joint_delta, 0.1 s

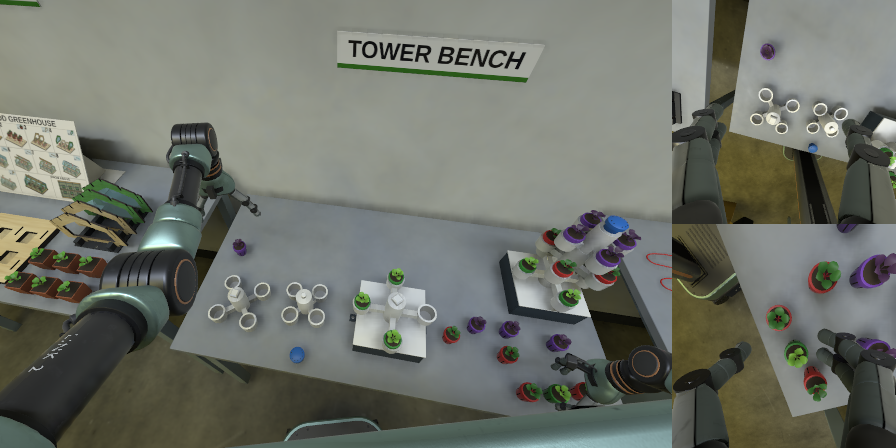R joints -44 63 80 87 -42 7, 202 -564 832, 6 16 -99, 86 -51 -3, 73, tips 0 -46 146, 12 45 147, -12 45 146. L joints 51 0 47 0 -98 90, 657 236 1031, 0 0 -100, 0 -100 0, 126, tips 0 75 145, 12 -74 147, -12 -74 147. Torso joints 879. Base. Head -5 52. Camera 128 -9 1634, 61 -5 -79, -9 -100 0

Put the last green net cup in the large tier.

R558465402511472402501t500499500i500500500m500500500 L500500499500500500500 B500500500
